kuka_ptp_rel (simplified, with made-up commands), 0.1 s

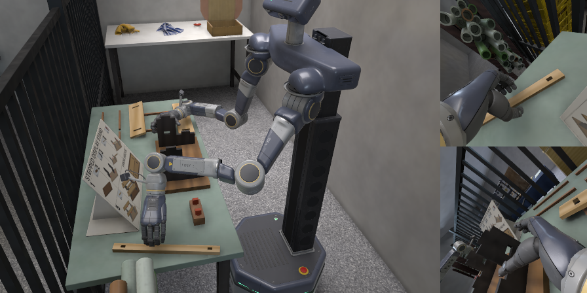R joints 34 22 16 59 85 -96 -8, 494 -288 109, 10 99 4, 100 -9 -1, 96, tips 15 -12 123, 21 106 124, 4 106 126, -13 106 122, -28 104 102. L joints 30 61 -71 58 17 -94 97, 615 331 57, 1 2 -100, -27 -96 -3, 44, tips 15 -17 125, 21 -76 125, 4 -76 125, -12 -77 122, -27 -79 109. Torso joints 566. Base. Camera 592 1148 916, -20 -81 -55, -97 24 0

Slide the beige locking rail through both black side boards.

L: PTP_REL {A1 1.51, A2 -0.75, A3 -0.32, A4 2.20, A5 -0.46, A6 -0.75, A7 -0.02}
L: GRIP(43.7)
